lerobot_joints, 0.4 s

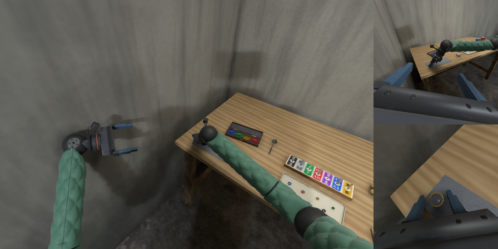R joints 35 21 -48 91 -162 66 34, 883 -34 30, 62 17 -77, 25 -97 0, 53. L joints 4 14 15 117 85 -81 110, 672 267 236, 44 -88 -19, -88 -38 -29, 110. Torso joints 797. Camera 147 6 765, 76 4 -65, 5 -100 0
{"right_j1.pos": 34.5, "right_j2.pos": 20.7, "right_j3.pos": -48.1, "right_j4.pos": 91.2, "right_j5.pos": -162.5, "right_j6.pos": 65.7, "right_j7.pos": 33.8, "right_grip.pos": 48, "left_j1.pos": 4.4, "left_j2.pos": 14.0, "left_j3.pos": 14.8, "left_j4.pos": 117.4, "left_j5.pos": 85.1, "left_j6.pos": -81.0, "left_j7.pos": 110.5, "left_grip.pos": 100, "t1.pos": 796.5}

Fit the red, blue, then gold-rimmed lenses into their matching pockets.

{"right_j1.pos": 34.5, "right_j2.pos": 20.7, "right_j3.pos": -48.2, "right_j4.pos": 90.9, "right_j5.pos": -162.6, "right_j6.pos": 65.5, "right_j7.pos": 33.8, "right_grip.pos": 12, "left_j1.pos": 4.4, "left_j2.pos": 14.0, "left_j3.pos": 14.8, "left_j4.pos": 117.4, "left_j5.pos": 85.1, "left_j6.pos": -81.0, "left_j7.pos": 110.5, "left_grip.pos": 100, "t1.pos": 796.5}
